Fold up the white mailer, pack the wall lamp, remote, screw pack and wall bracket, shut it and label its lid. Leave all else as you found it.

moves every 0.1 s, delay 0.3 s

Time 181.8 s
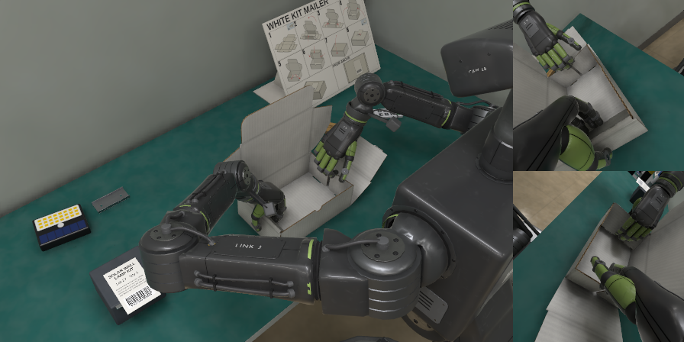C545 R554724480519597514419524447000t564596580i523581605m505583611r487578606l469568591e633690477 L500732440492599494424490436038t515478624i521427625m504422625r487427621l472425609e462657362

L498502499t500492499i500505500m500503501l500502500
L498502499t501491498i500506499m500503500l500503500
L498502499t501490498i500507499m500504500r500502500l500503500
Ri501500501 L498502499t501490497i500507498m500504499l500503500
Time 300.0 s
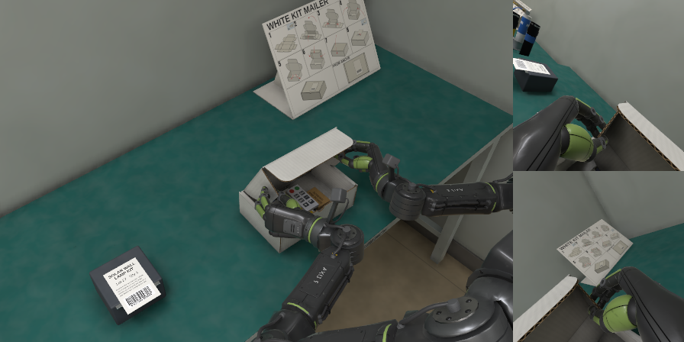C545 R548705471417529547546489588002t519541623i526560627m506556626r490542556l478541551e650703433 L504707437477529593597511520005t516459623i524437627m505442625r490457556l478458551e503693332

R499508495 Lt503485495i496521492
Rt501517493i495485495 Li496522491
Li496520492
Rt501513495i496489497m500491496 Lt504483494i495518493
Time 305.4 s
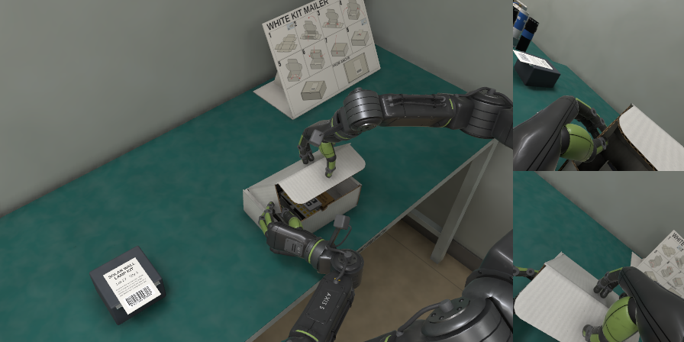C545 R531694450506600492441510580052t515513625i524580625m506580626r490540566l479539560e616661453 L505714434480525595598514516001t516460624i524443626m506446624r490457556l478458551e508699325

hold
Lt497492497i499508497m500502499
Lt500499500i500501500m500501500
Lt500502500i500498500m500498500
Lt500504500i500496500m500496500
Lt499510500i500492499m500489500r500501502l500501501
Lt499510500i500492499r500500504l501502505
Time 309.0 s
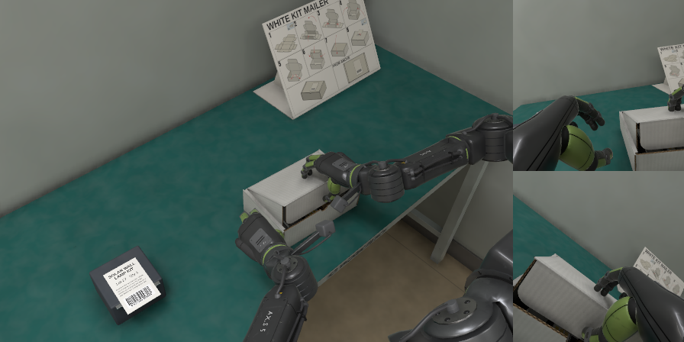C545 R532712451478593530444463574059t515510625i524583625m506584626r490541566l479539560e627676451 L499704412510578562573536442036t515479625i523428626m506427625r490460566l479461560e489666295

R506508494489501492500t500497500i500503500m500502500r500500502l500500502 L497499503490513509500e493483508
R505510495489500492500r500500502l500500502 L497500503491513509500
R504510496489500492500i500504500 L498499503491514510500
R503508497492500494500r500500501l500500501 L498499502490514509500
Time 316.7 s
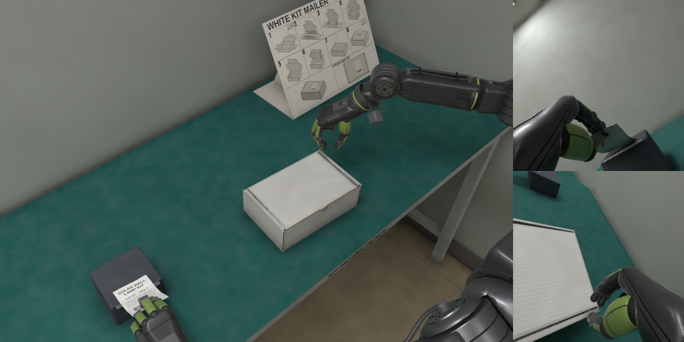C545 R543708482500600500401500516015t515532624i523562625m507562625r490540566l479539560e639660460 L443711371444538573523593470000t515457623i524449626m506447625r490460559l479461554e494661280

L503493498
hold
Lr500499499l500499499
L504499502
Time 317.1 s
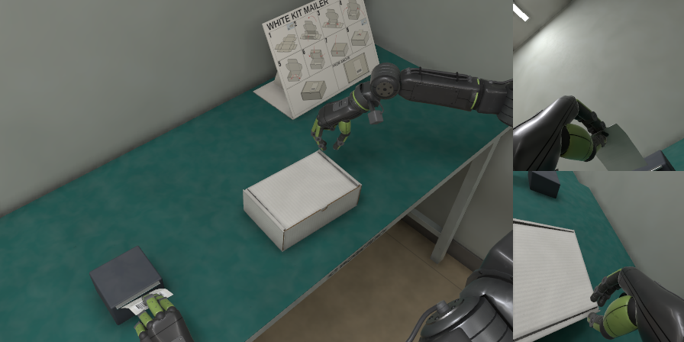C545 R543707482500600500401500516015t515532624i523562625m507562625r490540566l479539560e639660460 L447700366442531576519595475000t515457623i524449626m506447625r490459557l479461552e494653275

L517498516
L530498531500501501500
L536498538
L537499538
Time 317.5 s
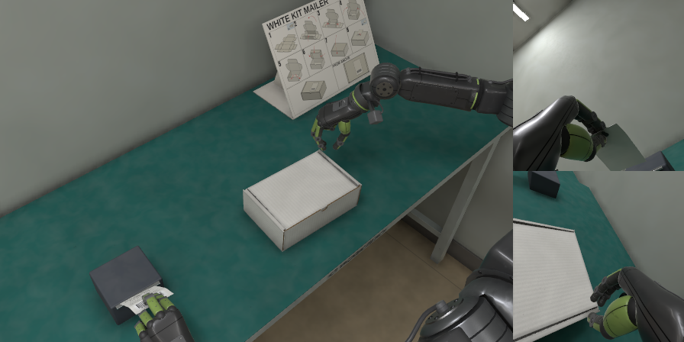C545 R543708482501600500401501516015t515532624i523562625m507562625r490540566l479539560e639660460 L447700367443531576519595475000t515457623i524449626m506447625r490458557l478459551e494654275

L537498538
L537498537500501500500e498525520
L537498537e499526523
L537498538t507467481i493523487r500499499l500499500e501528526
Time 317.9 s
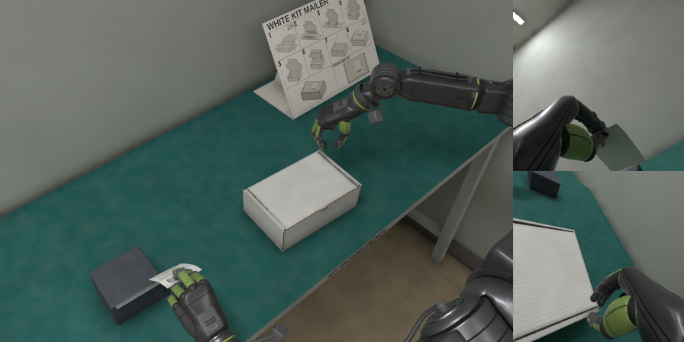C545 R543708482500600500401500516015t515532624i523562625m507562625r490540566l479539560e639660460 L461700382443531576519595475000t515457623i524449626m506447625r490458556l478459551e494662280

L537498538500501501500
L537499537
L536499537
L536498537
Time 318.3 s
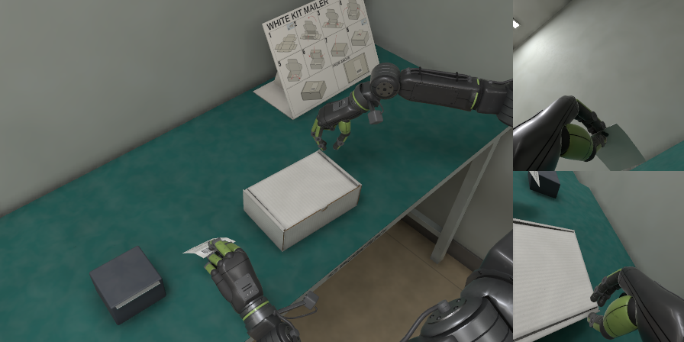C545 R543708482501600500401501516015t515532624i523562625m507562625r490540566l479539560e639660460 L474700396443531576519595475000t515457623i524449626m506447625r490458556l478459551e494673289

L536498537501501500500e510526538
L536498537e512523540
L536499537e515522541
L537499537500501500500
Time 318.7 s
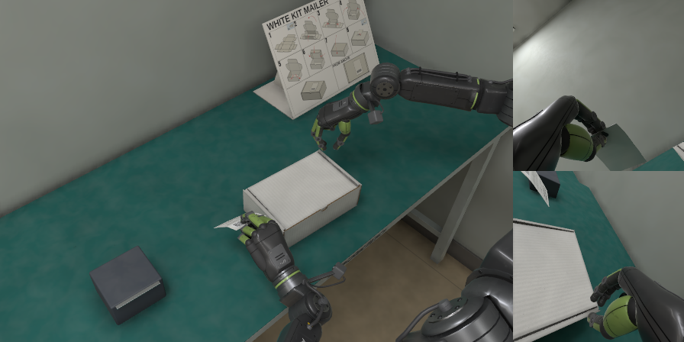C545 R543708482500600500401500516015t515532624i523562625m507562625r490540566l479539560e639660460 L492700415443531576518595475000t515457623i524449626m506447625r490457556l478458551e498687303

L536499537
L535498537
L536499537e524511542
L535500536t508468482m498520487e525507542
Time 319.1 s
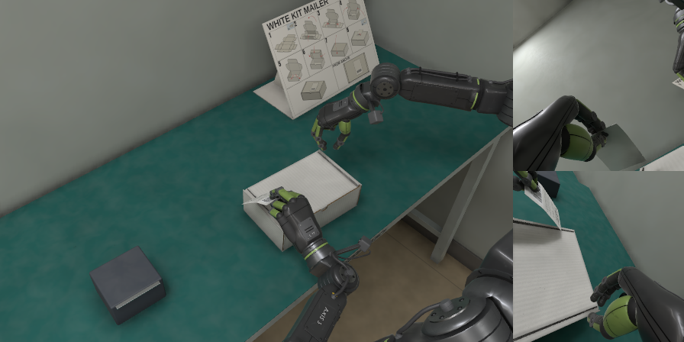C545 R543708482500600500401500516015t515532624i523562625m507562625r490540566l479539560e639660460 L508700432444531577518595475000t515457623i524449626m506447625r490457556l478458551e504697321

L532503533500501501500
L527508527
L517514515
L507518502
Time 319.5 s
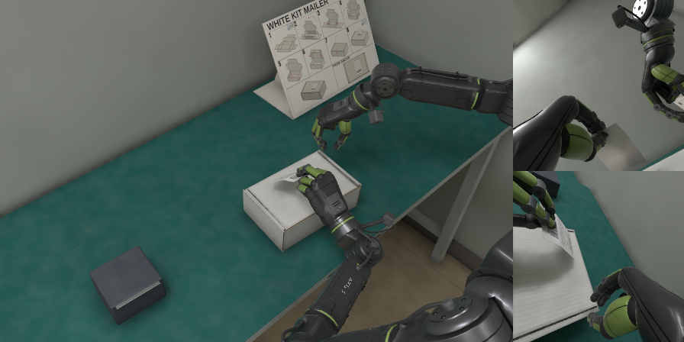C545 R543708482500600500401500516015t515532624i523562625m507562625r490540566l479539560e639660460 L523700449444531577519595475000t515457623i524449626m506447625r490457556l478458551e515702339

L503518495
L503516492500500499500
L504515492
L504513493
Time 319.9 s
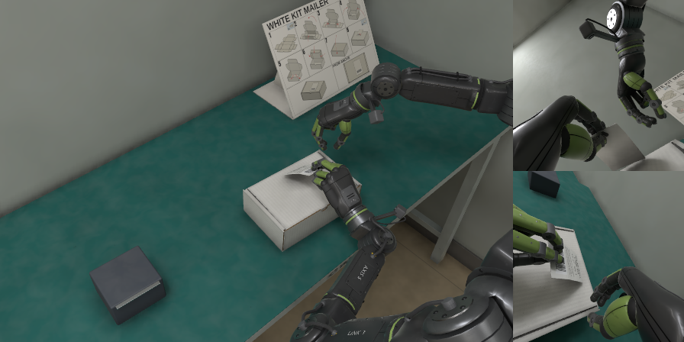C545 R543708482500600500401500516015t515532624i523562625m507562625r490540566l479539560e639660460 L532706456444531577517595475000t515457623i524449626m506447625r490457556l478458551e524705346

L502507495
L501502498
hold
hold
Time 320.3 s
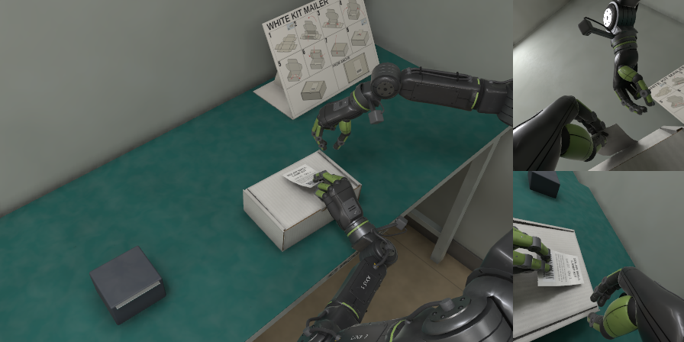C545 R543708482500600500401500516015t515532624i523562625m507562625r490540566l479539560e639660460 L533713454444531577518595475000t515457623i524449626m506447625r490457556l478458551e526707345

hold
Li493524486
L499498498
L498498497
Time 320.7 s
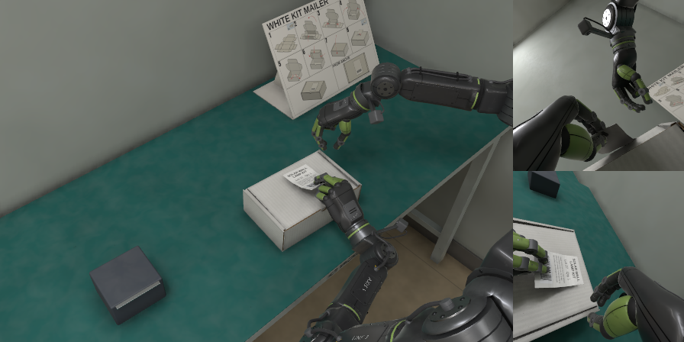C545 R543708482500600500401500516015t515532624i523562625m507562625r490540566l479539560e639660460 L533714453444531577518595475000t515457623i524449626m506447625r490457556l478458551e526707344

hold
hold
hold
hold
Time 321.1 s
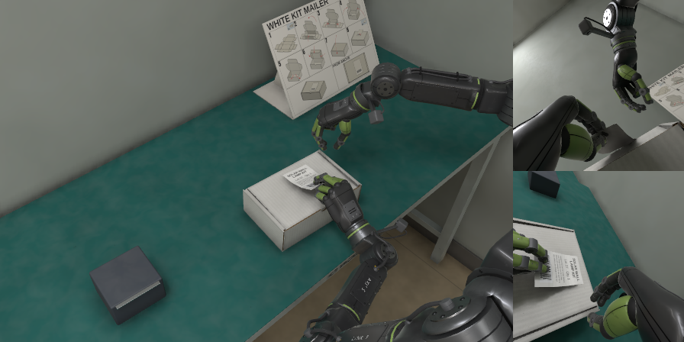C545 R543708482500600500401500516015t515532624i523562625m507562625r490540566l479539560e639660460 L533714453444531577518595475000t515457623i524449625m506447625r490457556l478458551e526707344

Lt506475488i495519491m499515491
L500498499t502491497i498507497m500505497
L500497499t500501500i500499500m500499500
L500496499t500503500i501497500m501497500
Lt500505500i500494500m500495500
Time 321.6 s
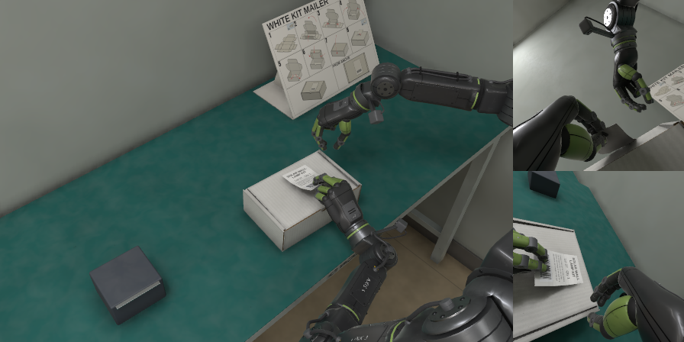C545 R543708482500600500401500516015t515532624i523562625m507562625r490540566l479539560e639660460 L533714453444531577518595475000t515457623i523449626m505447625r490457556l478458551e526707344

L500497498t500519501i501479501m500483500r500502504l501502502e497498502
R497499497 L500497498t501522500i500484499m500486500r500501503l500501503
R484502488500498500500 L500497499t501521500i500489499m500490500r500502507l501502506
R469506479500496500500 L500497499t501514499r500501504l500501504
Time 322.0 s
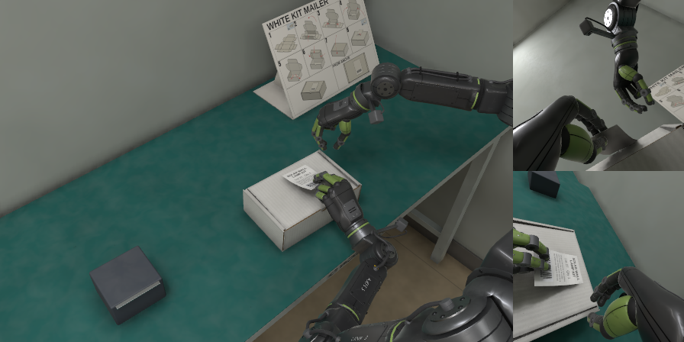C545 R543708482500600500401500516015t515532624i523562625m507562625r490540566l479539560e639660460 L533713453444531577518595475000t515460623i524446626m506444625r490457556l478458551e526707344

R461508474501494500500 L500497498
R462509475501495500500 L500497498t500503500r500500502l500500502
R472511480500497500500e473503490 Lt500499500
R484514487500498501500 Lt499496501r500500502
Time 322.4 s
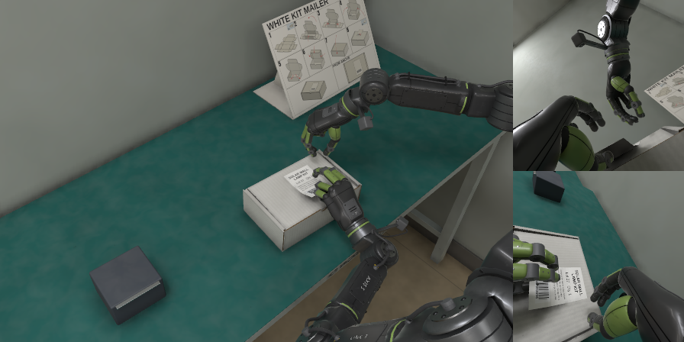C545 R534710477500600499401500512015t515532624i523562625m507562625r490540566l479539560e633661459 L533712453444531577518595475040t515485623i524430625m506430625r490460562l478461556e525706344

R492516492 Lt499495501r500500502l501500502
R495516494 Lt499494501r500500502
R498509497 Lt499495500
Lt500495500
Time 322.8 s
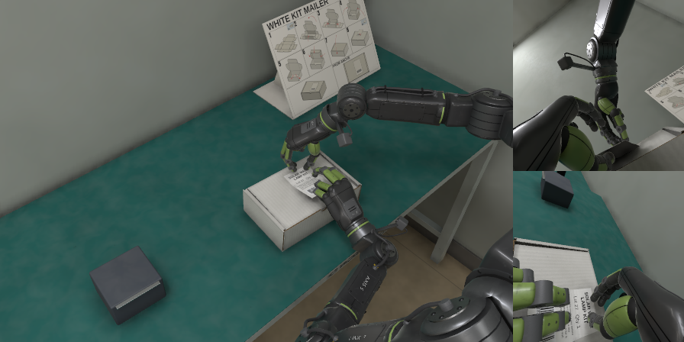C545 R523716470500600500400500507015t515532624i523562625m507562625r490540566l479539560e621663455 L533712453444531577518595475039t516484624i524430625m506430625r490460564l478461558e525706344

R501504499i501502501 Lt500496500
Lt500496500
Rt501500500
Ri501503501 Lt499498500
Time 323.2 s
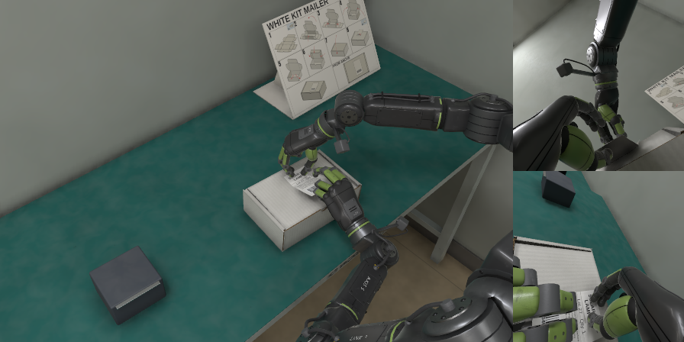C545 R522718469499600500400499507015t515531624i523561625m506562625r490540566l479539560e620665453 L533712453444531577518595475034t515479624i524430625m506430625r490460566l479461560e525706344

hold
Rm500501501
Ri501504501 L500499498
L503499495t500501500
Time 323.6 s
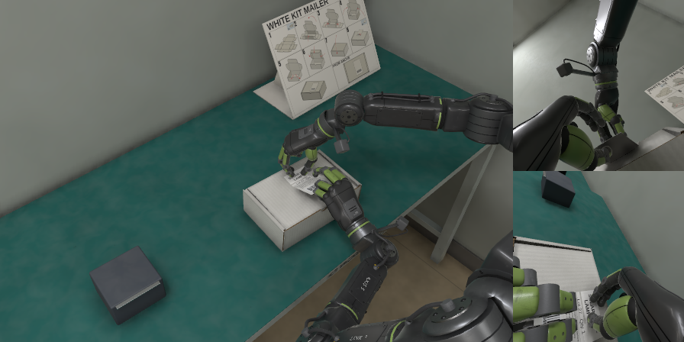C545 R522718469499600500400499507015t515531624i524560625m506562625r490540566l479539560e619665453 L533712453444531577518595475031t515476624i524430625m506430625r490460566l479461560e525706344

Ri501505501 L505499491
Rm499502501 L508498489
Rt500501500 L509497487t499497499
R502503499t499502500 L510497487
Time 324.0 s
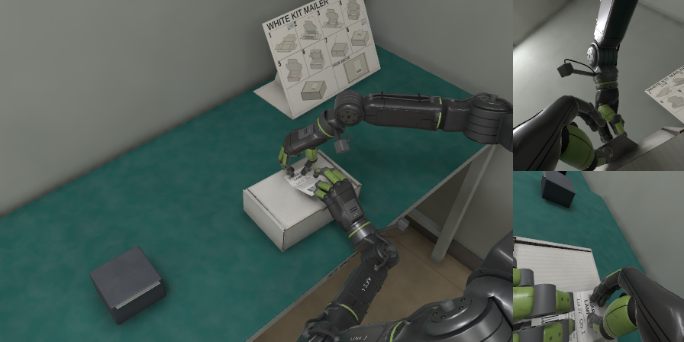C545 R522718469499600500400499507015t515531624i524560625m506561625r490540566l479539560e619665453 L533712452444531577518595475033t515478625i524430625m506430625r490460566l479461560e525706344

Ri500504501m500503501 L509497485t500502499i500494500m500494500
Ri500503501 L506494476t500517499i500483500m500482500
R502503499t498500500i499501501m501502501 L503489464t500526498i500478500m500478500
R505503494 L501486456t500518500e484498468
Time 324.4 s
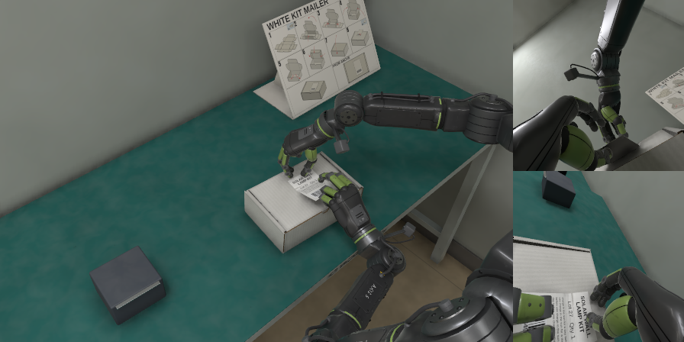C545 R522718469499600500400499507016t516532624i524563625m505562625r490540566l479539560e620665453 L537711448444531577518595475033t515478625i524430625m506430625r490460566l479461560e525708341

R509504489 L500484453m500492500e482496467
R512505485t500499500i500499500 L500483451t500500501e484495465
R513505485i501498499 L500484454
R513506483i501496499m500499499 L500490471
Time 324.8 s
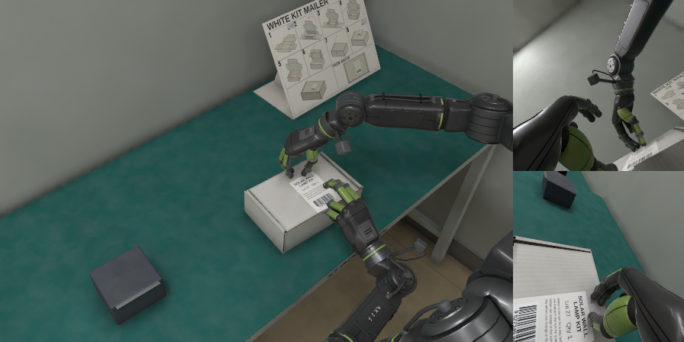C545 R523718467499600500400499507017t515532624i523565626m506564626r490540566l479539560e620665454 L538707432444531577518595475078t515501624i524408625m506408625r490460566l479461560e521708330

R513506483i501495499 L500496490
R514506484i501494499m500499499
R514506484i501493499m500499500
R514507483i500492498
